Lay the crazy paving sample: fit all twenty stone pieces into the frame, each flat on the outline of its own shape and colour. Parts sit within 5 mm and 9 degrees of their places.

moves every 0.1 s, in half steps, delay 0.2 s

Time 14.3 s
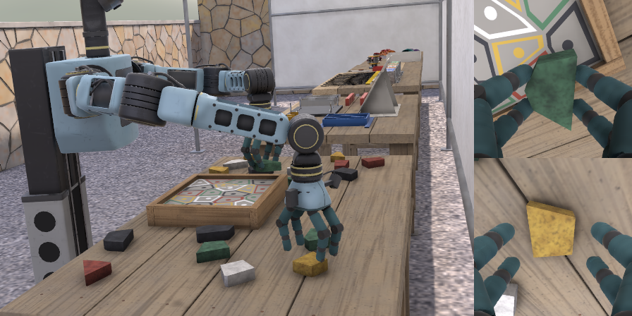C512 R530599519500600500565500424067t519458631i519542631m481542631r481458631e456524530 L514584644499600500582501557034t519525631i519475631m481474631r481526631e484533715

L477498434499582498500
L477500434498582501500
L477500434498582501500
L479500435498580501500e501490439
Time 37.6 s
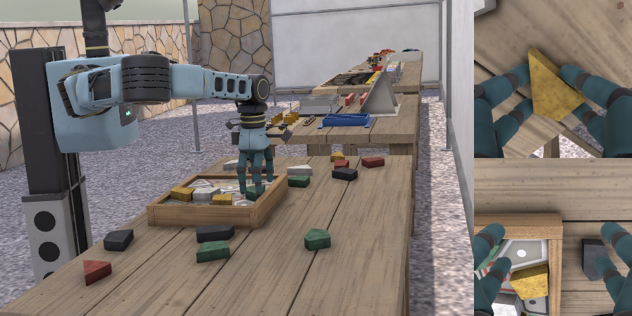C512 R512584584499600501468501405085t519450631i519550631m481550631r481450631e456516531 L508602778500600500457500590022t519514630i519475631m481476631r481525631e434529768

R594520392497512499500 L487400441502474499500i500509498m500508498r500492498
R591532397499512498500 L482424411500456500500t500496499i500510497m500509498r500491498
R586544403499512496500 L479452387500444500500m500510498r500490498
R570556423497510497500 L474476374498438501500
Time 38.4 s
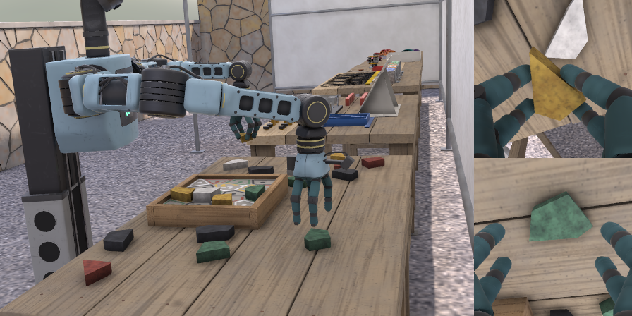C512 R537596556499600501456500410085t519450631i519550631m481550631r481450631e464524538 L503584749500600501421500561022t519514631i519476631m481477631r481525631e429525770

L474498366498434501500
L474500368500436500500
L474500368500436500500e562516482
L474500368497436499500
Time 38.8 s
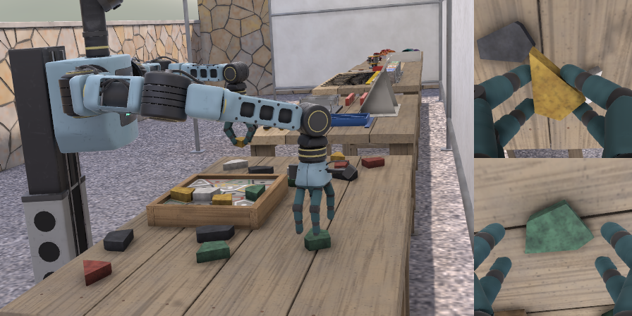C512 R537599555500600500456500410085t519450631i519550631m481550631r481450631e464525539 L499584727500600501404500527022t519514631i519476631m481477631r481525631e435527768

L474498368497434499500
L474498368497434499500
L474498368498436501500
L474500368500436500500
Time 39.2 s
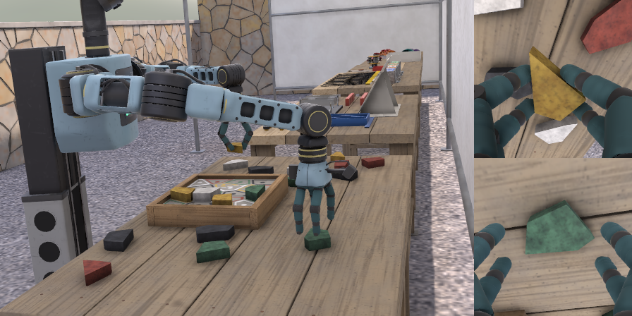C512 R537599555500600500456500410085t519450631i519550631m481550631r481450631e464525539 L495584705500600501401500489022t519514631i519476631m481477631r481525631e446530764

L474500368500436500500
L473502370499434498500e592528420
Re504494505 L473502370497434499500e587524411
L474502374497436499500e579522407
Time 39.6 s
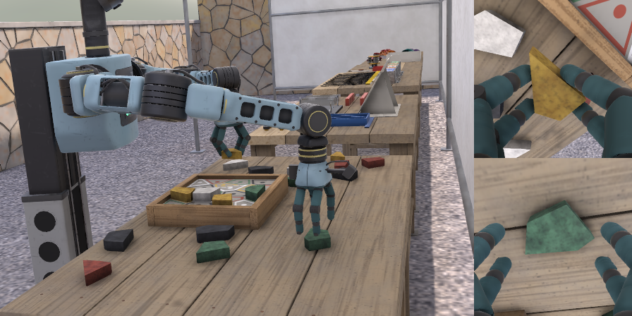C512 R537599555500600500456500410085t519450631i519550631m481550631r481450631e464525539 L491584683499600501411500454022t519514631i519476631m481477631r481525631e462536753

L475504376497440499500e573522399
L478508393497452499500
L484516417497470499500
L488516449498484501500
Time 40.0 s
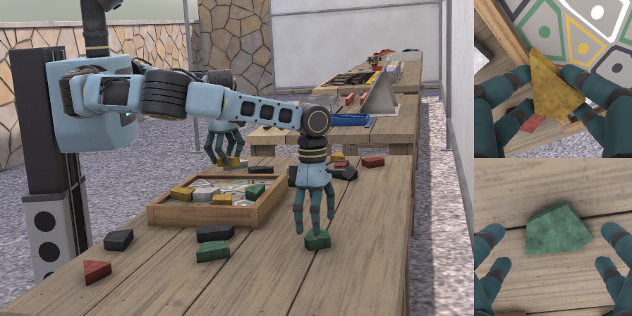C512 R537599555500600500456500410085t519450631i519550631m481550631r481450631e465524539 L487585662500600501432501426022t519514631i519476631m481477631r481525631e475539737

hold
L496504493
hold
hold
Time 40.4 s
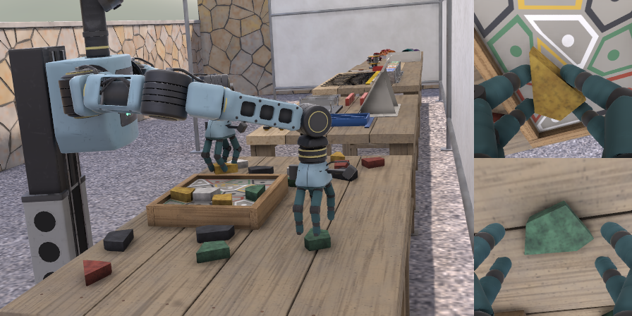C512 R537599555500600500456500410085t519450631i519550631m481550631r481450631e465524539 L486587656499600500438500422022t519514631i519476631m481477631r481525631e477541731

Lt499496498i501509497m501508497r501489497
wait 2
R499498503 L497498505
R497496505 L497500505
L497500505
hold
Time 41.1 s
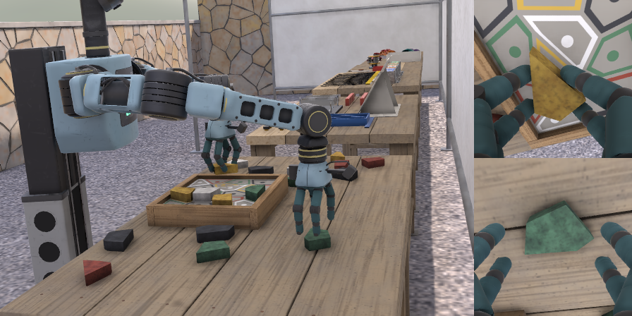C512 R537599555500600500456500410085t519450631i519550631m481550631r481450631e465524539 L486587656499600500438500422022t519514630i519476630m481476631r481525631e477542731

hold
hold
L498508501t500496499i501508498m501508498r501490497
L498520501499500498500t500497499i501507498m501507499r501491498
L498534501i501507498m501506499r501491498
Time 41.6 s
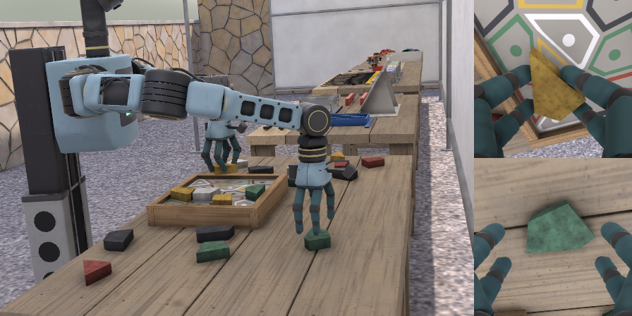C512 R537598556500600500456500410085t519450631i519550631m481550631r481450631e465524539 L486588656499600500438500422022t519514630i519476630m481476630r481525631e477542731

L498540501i501506498m501506499r501492498
L498536501i501506499m501506499r501492499
L498528501i501506499m501506499r501492499
L499516503t499498500i501506499m501506499r501492499
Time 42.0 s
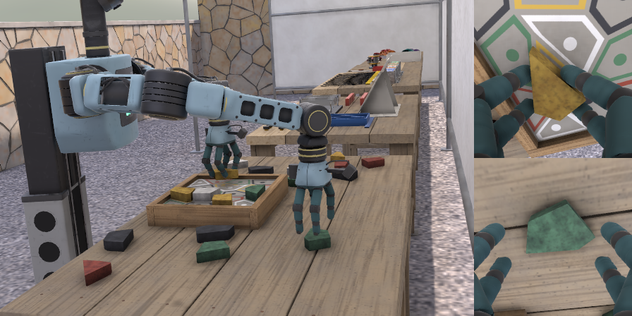C512 R537598556500600500456500410085t519450631i519550631m481550631r481450631e465524539 L486593656500600500438500422022t519514630i519476630m481476631r481525631e476544732

Li501506499m501506499r501492498
Li501506499m501506499r501493498
Li501506499m501505499r501493498
Li501506498m501506498r501493498
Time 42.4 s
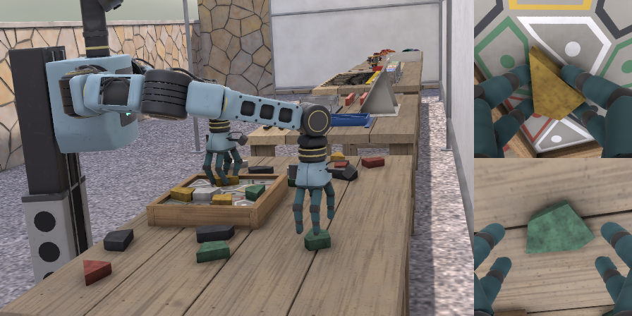C512 R537598556500600500456500410085t519450631i519550631m481550631r481450631e465524539 L486596656500600500438500422022t518514631i519475630m481476631r481525632e476545732

hold
Lt500499499i500503499m501503499r501496499
L498498501t500499500i500500501m500500501r500499500
L498482501t500502500i500498500m500498500r500502500
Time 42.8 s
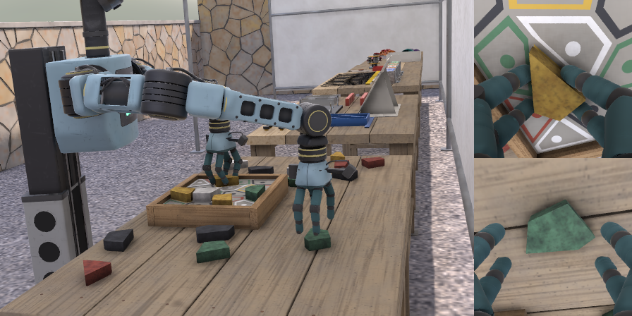C512 R537599556500600500456500410085t519450631i519550631m481550631r481450631e465524539 L486596656500600500438500422023t518514631i519475630m481476631r481525631e476545732

L500456500t500505500i500496500m500496500r500504500
L515432508500498500500t500517500i500489500m500490500r500511500
L542418520500494500500t500529500i500478500m500479500r500523499
L574424535500490500500t500527500i500479500m500480500
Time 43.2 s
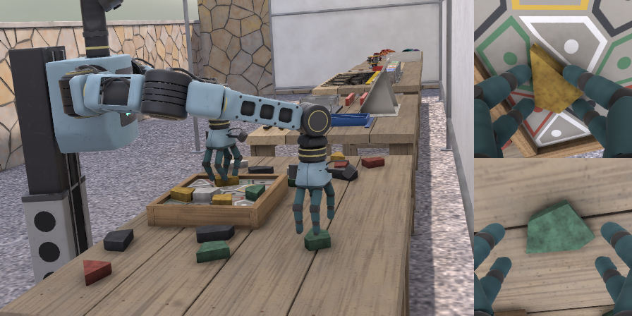C512 R537598556500600500456500410085t519450631i519550631m481550631r481450631e465524539 L487591656500600500438500422033t519520631i519471631m481472631r481529631e476543732

L598442544500482500500t500517500i500488500m500487500r500511500e502462514
L613464552500478500500r500503500e502466512
L623480555500474500500m500499499
L625490556500472500500
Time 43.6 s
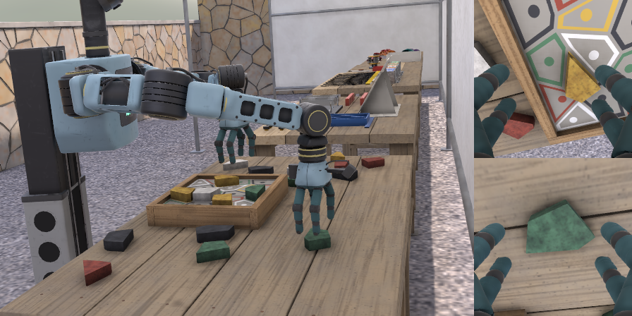C512 R537599556500600500456500410085t519450631i519550631m481550631r481450631e465524539 L501580662500600500445499417076t519546631i519453631m481454632r481547631e477537734

L625500556501472497500
L623514555501472497500
L620528554501472497500
L606550548501474497500
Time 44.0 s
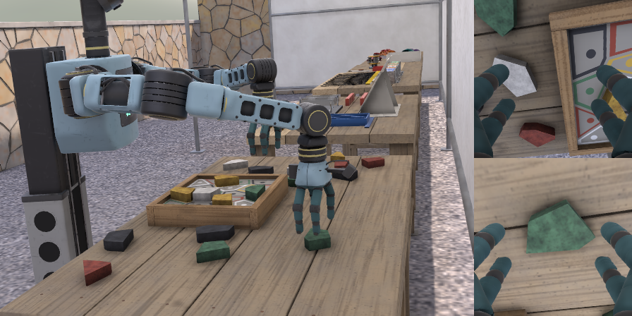C512 R537598556500600500456500410085t519450631i519550631m481550631r481450631e465524539 L523580671499600500459499409077t519546631i519453631m481454631r481547631e478535733

L586576540501478497500
L557588528501484497500
L528586516
L509566508
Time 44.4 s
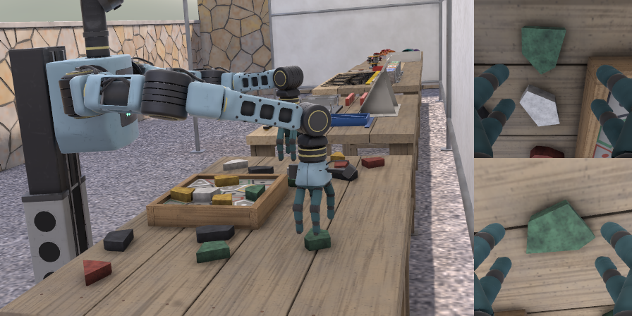C512 R537599556500600500456500410085t519450631i519550631m481550631r481450631e464524539 L539590678498600499471499404077t519546631i519453631m481454631r481547631e480538727

L499540503501500496500
L498518501
hold
hold
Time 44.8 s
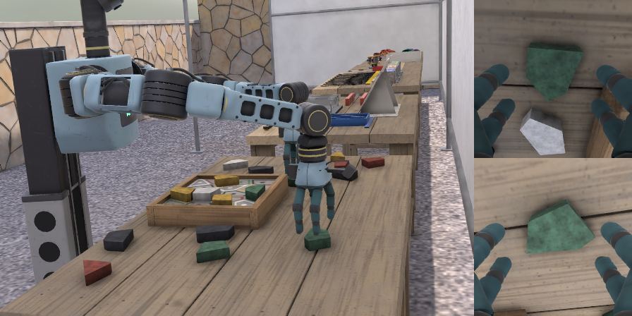C512 R537598556500600500456500410085t519450631i519550631m481550631r481450631e464524539 L540598679500600500473500404077t519546631i519453631m481454631r481547631e480541726

hold
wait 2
L498522501t500496500i500505500m500506500r500496500e502502493
L498544501500502500500
L498546501t500496500i500505500r500496500
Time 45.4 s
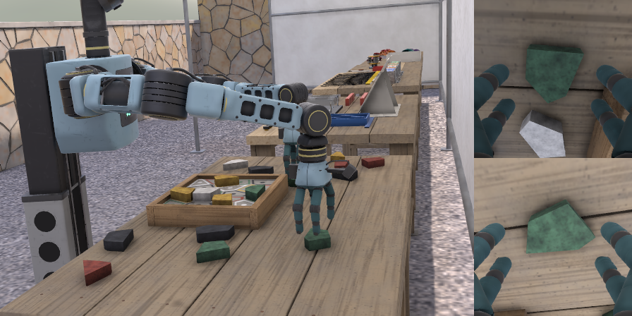C512 R537598556500600500456500410085t519450631i519550631m481550631r481450631e465524539 L540599679500600500473500404076t519546631i519454631m481455631r481546631e480541726

L498530501t500496500i500505500m500506500r500496500
Lt500496500i500505500m500506500r500496500
L499502503t500496500i500505500r500496500
Lt500496500i500505500m500505500r500495500
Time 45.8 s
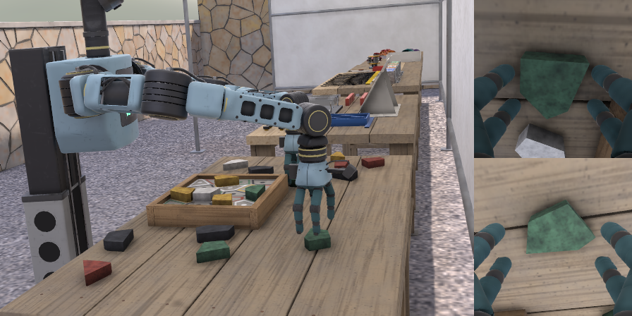C512 R537599556500600500456500410085t519450631i519550631m481550631r481450631e465524539 L541606679500600500472500404064t519540631i519460631m481462631r481542631e479543725

Lt500495500i500505500m500505500r500495500
Lt500495500i500505500m500505500r500495500
Lt500495500i500505500m500505500r500495500
Lt500500499i500501500m500505500r500495500
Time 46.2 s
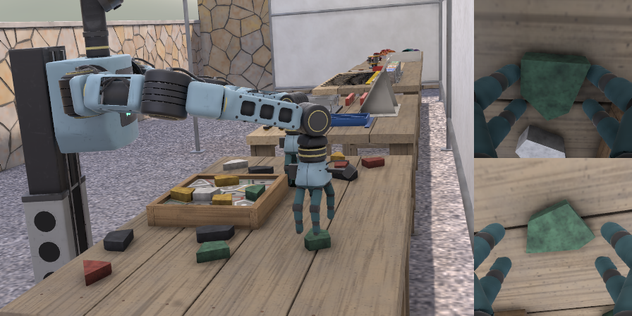C512 R537598556500600500456500410085t519450631i519550631m481550631r481450631e465524539 L541606679500600500472500404055t519536631i519465631m481467631r481537631e479543725

Lr500495500
Lt500501500m500505500r500495500
Lm500505500r500495500
Lr500495500
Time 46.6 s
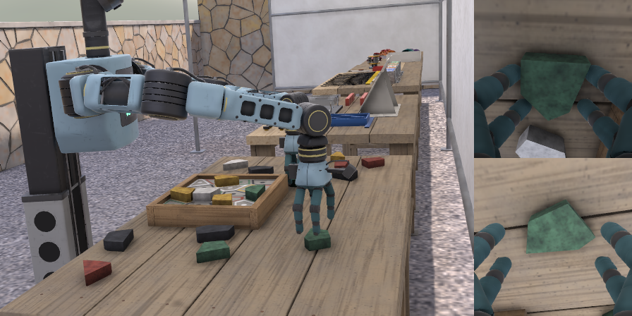C512 R537598556500600500456500410085t519450631i519550631m481550631r481450631e465524539 L541606679500600500472500404055t519536631i519465631m481472631r481531631e479543725

Lm500505500r500494500
Lm500505500r500494500
Lm500499500r500494500
Lt500498500i500503500m500503500r500496499
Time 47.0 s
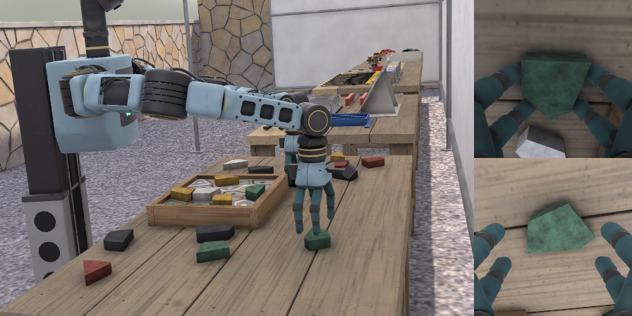C512 R537598556500600500456500410085t519450631i519550631m481550631r481450631e465524539 L541606679500600500472500404055t519536631i519465631m481476631r481526632e479543725

Lt500494499i500509499m500508498r500492497
Lt500493499i500511498m500511497r500490497
hold
hold
hold
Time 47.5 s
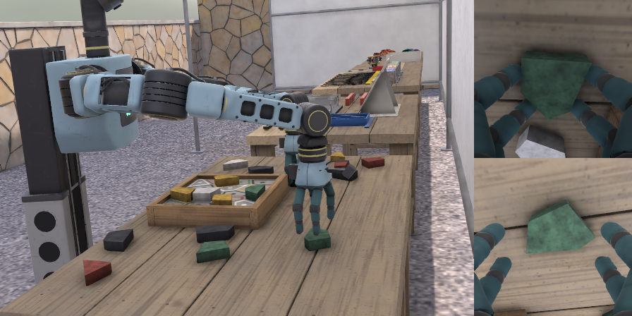C512 R537598556500600500456500410085t519450631i519550631m481550631r481450631e465524539 L541606679500600500472500404051t519534631i519467631m481477631r481524631e479543725

hold
L498494501
L498476501
L496450499
L491418497
L480396490500506500500
L451398472500524500500
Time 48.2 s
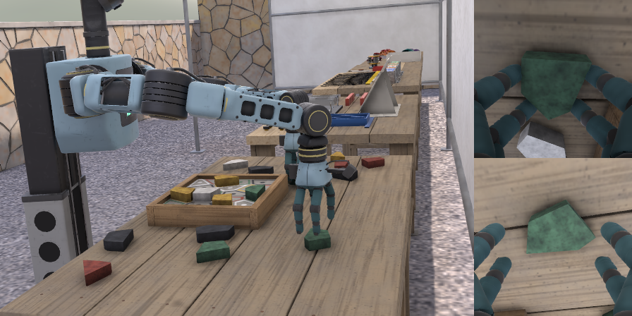C512 R537599556500600500456500410085t519450631i519550631m481550631r481450631e465524539 L541601679500600500472500404052t519534631i519467631m481477631r481524631e480541726

L425414455500544500500e499472517
L398446438501562502500e497482516
L385474430501572502500
L378492426501576502500
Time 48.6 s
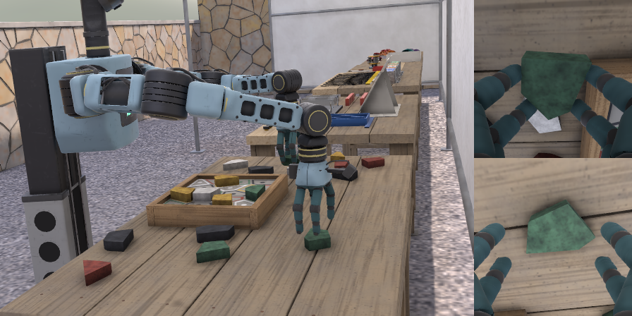C512 R537598556500600500456500410085t519450631i519550631m481550631r481450631e465524539 L533586674501600500458500409052t519534631i519467631m481477631r481524631e479536730

L377498424501578502500
L376500422501580502500
L376500422499580503500
L374502423499580503500
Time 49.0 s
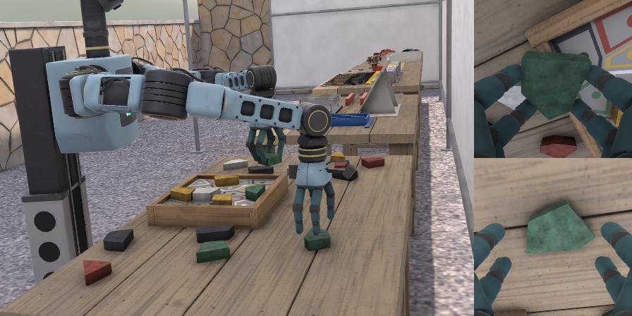C512 R537598556500600500456500410085t519450631i519550631m481550631r481450631e465524539 L513584662501600500424501436052t519534631i519467631m481477631r481524631e479537729

L375502425499580503500e516506451
L380504427501576502500e518504444
L390504432501570502500e516504440
L411510445501550502500e513508448
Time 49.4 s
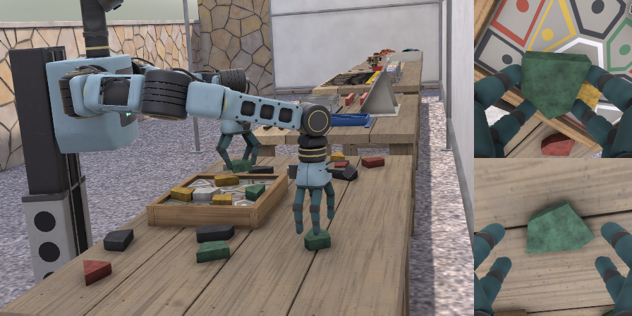C512 R537598556500600500456500410085t519450631i519550631m481550631r481450631e465524539 L493584649501600500403501476051t519535631i519467631m481477631r481524631e482538722

L433512461499530503500
L460510479
hold
hold
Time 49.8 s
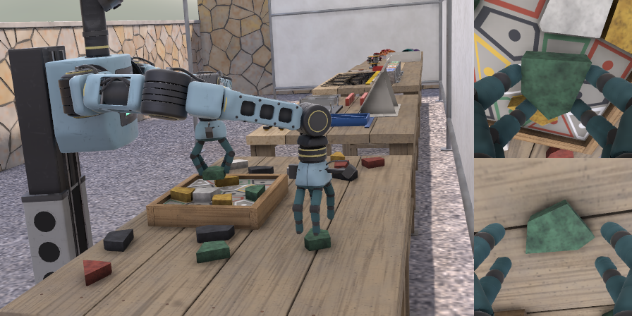C512 R537599555500600500456500410085t519450631i519550631m481550631r481450631e465523539 L479586639500600501400500504051t519535631i519467631m481477631r481524631e483540715

hold
L498498501
hold
R498512501500498500500t500506500i500495500m500495500r500504500 L498504501500502500500i500509499m500507498r500492498
R498534501500496500500 L499514503t500495499i500508499r500493498
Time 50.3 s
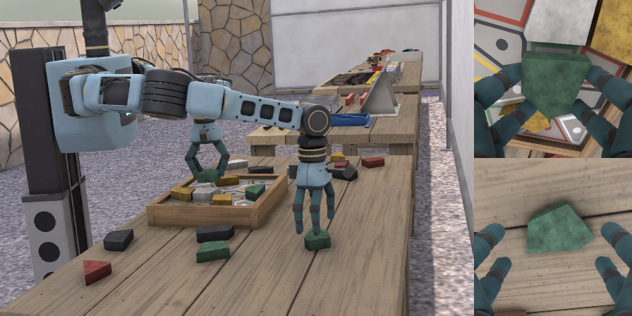C512 R537599556500600500456500410085t519450631i519550631m481550631r481450631e465523539 L477586639500600500400500505051t519534631i519467631m481477631r481524631e483540714

R498544501 L501526502t500496499i500507499m500506498
R498536501t500505500i500495500m500495500r500504500 L501536502498502501500r500494498
R499518503t500506500i500495500m500495500r500504500 L499538503
Rr500504500 L497534503t500496500m500506499
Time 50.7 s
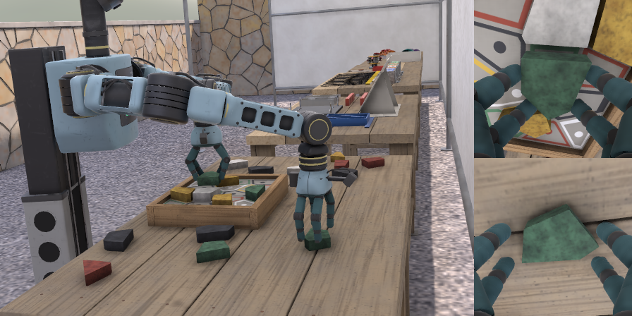C512 R537604555500600500458500409074t519456631i519546631m481546631r481453631e466526540 L478590639500600500400500506052t519535631i519467631m481477631r481524631e483542715

Rt500505500i500495500m500495500r500504500 L497522503499500498500i500506499
Rt500505500i500495500m500495500r500504500 Lm500505499r500494499
Rt500505500i500495500m500495500r500504500
Rt500505500i500495500m500495500r500504500
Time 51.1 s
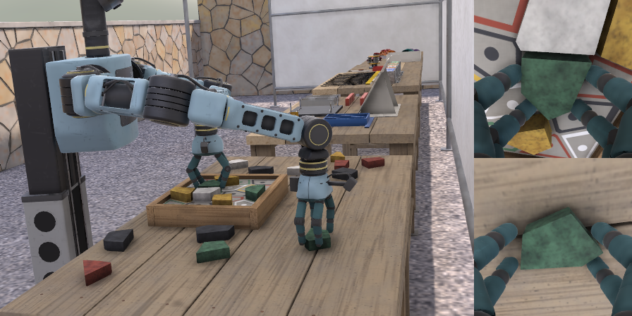C512 R537605555500600500458500409062t519462631i519540631m481540631r481458631e466527540 L478595639500600500400500506052t519535631i519466631m481477631r481524631e482544715

Rt500505500i500495500m500500499r500504500
Rt500501500i500499500m500499500r500500499
Rt500503500i500494500m500494500r500505500 L498500501t500497500i500505500m500504499r500495499
Rt500506499i500489499m500488499r500510499 L498498501t500499500i500502500m500501500r500498500
L498492501t500501500i500499500m500499500r500501500
Rr500510499 L499466503t500503500i500497500m500497500r500503500
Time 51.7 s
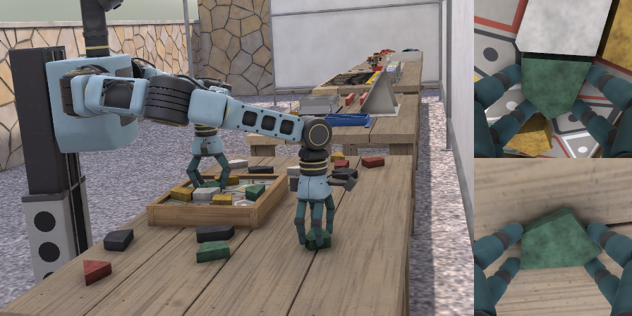C512 R537605555500600500458500409054t519466631i519537631m481537631r481460631e466527540 L478595639500600500400500506053t519535631i519466631m481476631r481525631e482544715

R499494503t500506499 L501444510500498500500t500505500i500495500m500495500r500505500
R499478503 L515446541500490500500t500513500i500488500m500480500r500520500
R497454503 L534464579500478500500t500508500i500492500r500518500
R494424508 L547484609500460500500t500504500r500514500
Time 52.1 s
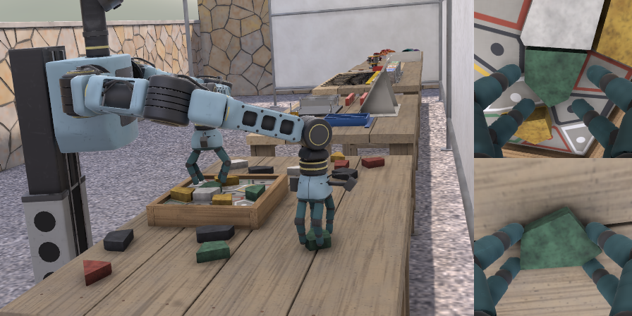C512 R538605555500600500458500409054t519467631i519536631m481537631r481461631e466526540 L478588640500600500400500505063t519541631i519461631m481471631r481531631e482541717

R492402520500498500500 L552494622500446500500t500499500
R481398544500488500500 L553498626500438500500e449484604
R470412571500478500500 L555500625502436499500
R458440599498466501500 L555500625502434499500
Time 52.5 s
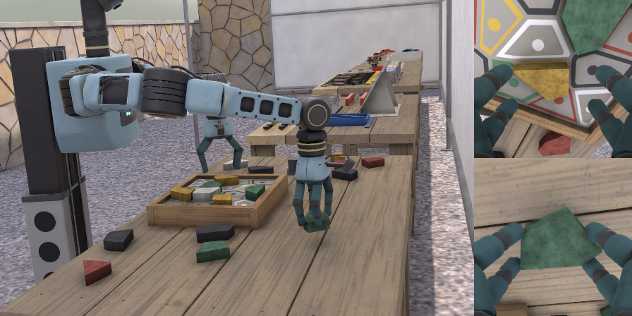C512 R537591558500600500459500409054t519467631i519536631m481537631r481461631e464521538 L487586659500600499402500478072t519545631i519456631m481456631r481544631e476539735

R453468616498460501500 L555500625503434501500
R450486625500456500500 L555502625502434499500
R449496628501456502500e521488527 L555504625502434499500
R447498628501454502500 L554506623502434499500
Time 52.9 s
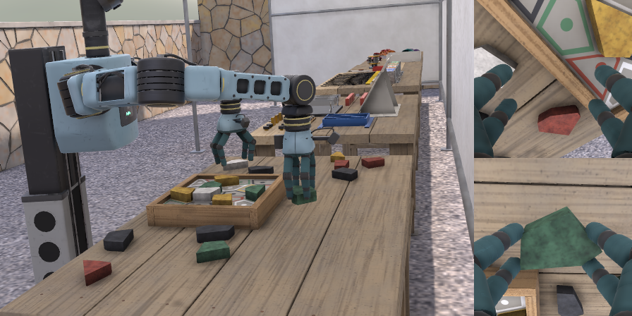C512 R530584575501600499479499402054t519467631i519536631m481537631r481461631e463517538 L497587680500600499418499443072t519545631i519456631m481456631r481544631e465537750

R447498628501454502500 L554508623502436499500
R447498628503454501500 L554510621502436499500
R448498626503454501500 L554516621502436499500
R448498626503454501500 L552524618502436499500
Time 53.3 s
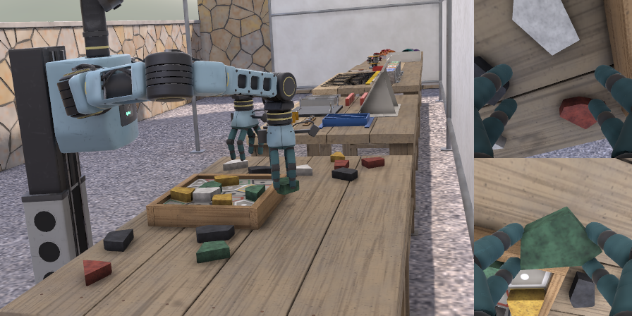C512 R522584597500600499506499400054t519467631i519536631m481537631r481461631e468515544 L507588701500600500445499416072t519545631i519456631m481456631r481544631e456535758

R448498626500456500500 L549534608501440497500
R448498626502456499500 L534546581501456497500e489502506
R448500626502456499500 L520554548501474497500e496506501
R447500624503454501500e531496584 L507542521
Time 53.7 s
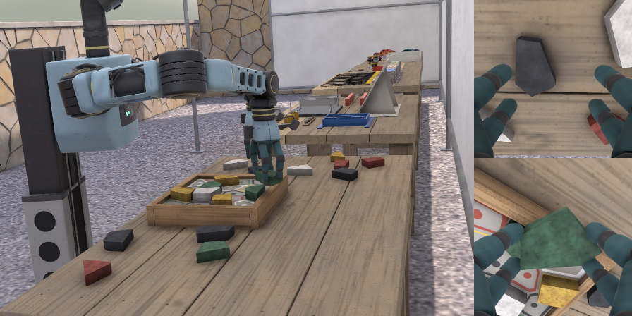C512 R513584618500600499531499405054t519467631i519536631m481537631r481461631e474515554 L515593719499600499477499403072t519545631i519456631m481456631r481544631e451534761

R449500623500454500500
R449500623500454500500
R449500621502456499500
R451500616502458499500
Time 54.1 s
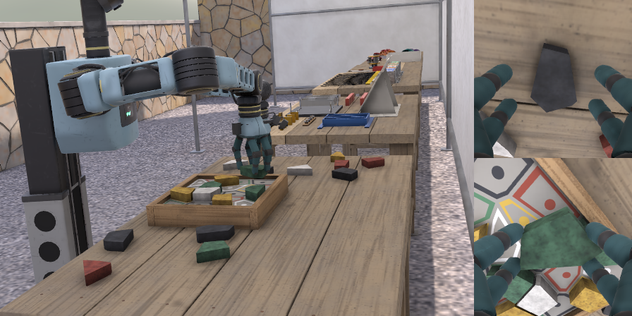C512 R505584640500600499555499417054t519467631i519536631m481537631r481461631e479515569 L516599722500600500482500402072t519545631i519456631m481456631r481544631e451535761

R454502605502462499500
R464506583502472499500
R473510559502484499500
R485508532
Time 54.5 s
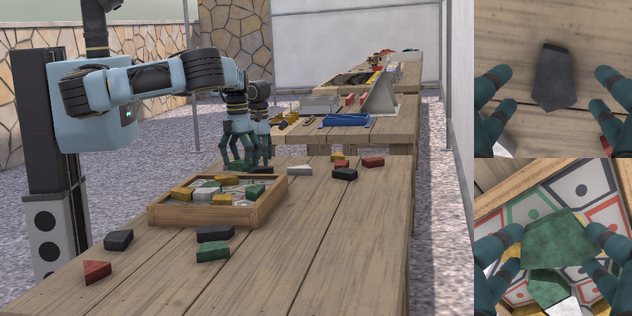C512 R498585658500600499573499431054t519467631i519536631m481537631r481461631e481516585 L516599722500600500481500402072t519545631i519456631m481456631r481544631e451535761

hold
hold
hold
hold
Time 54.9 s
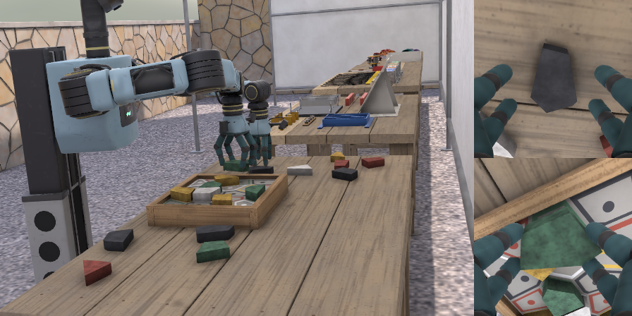C512 R496586663500600500575500433054t519467631i519536631m481537631r481461631e481517589 L516599722500600500481500402072t519545631i519456631m481456631r481544631e451535761

hold
R497498497 L499498496
R498498494 L498498494
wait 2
R497498497
hold
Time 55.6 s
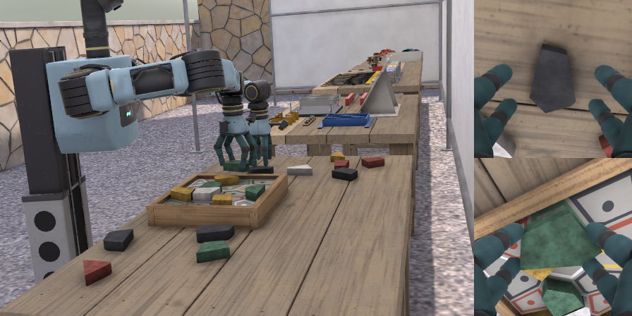C512 R496586662500600500574500433054t519467631i519536631m481537631r481461631e481517588 L516599722500600500481500402072t519545631i519456631m481456631r481544631e451535761

hold
R497508499500502500500 L499526498500504500500t500495500i500505500m500505500r500496500
R496520499t500505500i500492499m500493500r500507500 L499552498500508500500
R496532499t500504500i500493499m500494500 L499554498500508500500m500505500
R497536499500502500500i500494499r500506500 L499534498t500495500i500505500m500505500r500496500
